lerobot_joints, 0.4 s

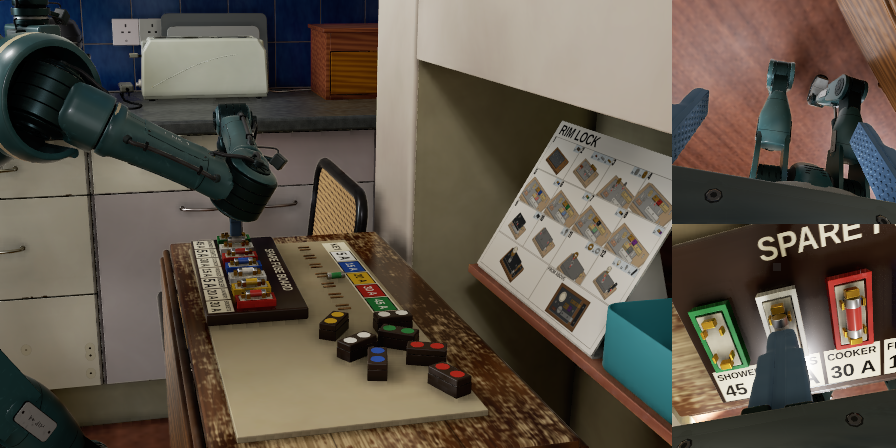R joints 54 34 -56 95 62 -103 90, 479 -177 824, 0 0 -100, -66 -76 0, 0. L joints 121 50 -89 126 -59 98 -102, 311 167 1076, 0 0 -100, 0 -100 0, 110. Torso joints 345. Base. Camera -701 -1288 1294, 77 57 -27, 60 -80 1
{"right_j1.pos": 54.4, "right_j2.pos": 34.1, "right_j3.pos": -56.4, "right_j4.pos": 95.2, "right_j5.pos": 61.6, "right_j6.pos": -102.6, "right_j7.pos": 90.1, "right_grip.pos": 0, "left_j1.pos": 121.1, "left_j2.pos": 49.9, "left_j3.pos": -88.9, "left_j4.pos": 125.8, "left_j5.pos": -59.0, "left_j6.pos": 97.9, "left_j7.pos": -101.6, "left_grip.pos": 100, "t1.pos": 345.5, "forward.pos": 0.0, "left.pos": 0.0, "turn_left.pos": 0.0}

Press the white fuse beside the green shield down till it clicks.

{"right_j1.pos": 53.4, "right_j2.pos": 33.9, "right_j3.pos": -57.0, "right_j4.pos": 94.2, "right_j5.pos": 60.6, "right_j6.pos": -101.0, "right_j7.pos": 89.4, "right_grip.pos": 0, "left_j1.pos": 121.0, "left_j2.pos": 49.8, "left_j3.pos": -89.0, "left_j4.pos": 125.5, "left_j5.pos": -59.1, "left_j6.pos": 97.9, "left_j7.pos": -101.8, "left_grip.pos": 100, "t1.pos": 345.4, "forward.pos": 0.1, "left.pos": 0.0, "turn_left.pos": 0.0}
